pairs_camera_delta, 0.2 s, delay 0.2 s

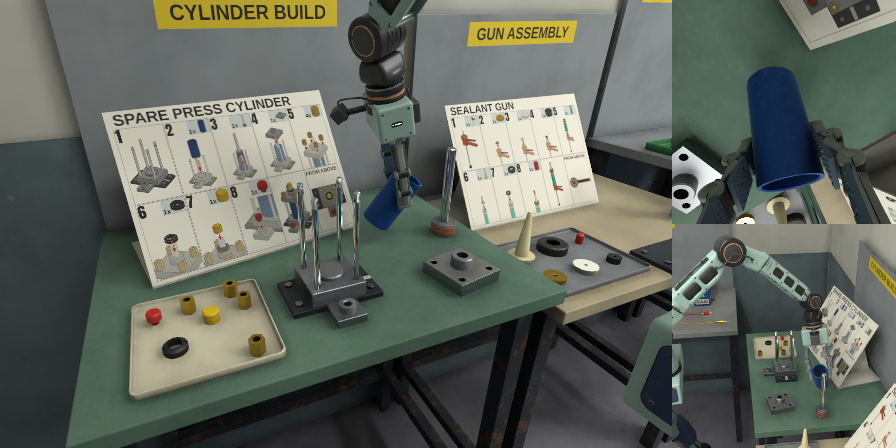R 118 -68 800, 20 77 60, -20 -57 80, 56. Base. Camera 400, -1 -90 -44

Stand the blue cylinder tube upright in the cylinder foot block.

position x=+4 y=-5 z=+5 rotation rx=+1.2 ry=+0.4 rz=-17.5 grip=-8 | base forward=+0 left=+0 turn_left=+0.0
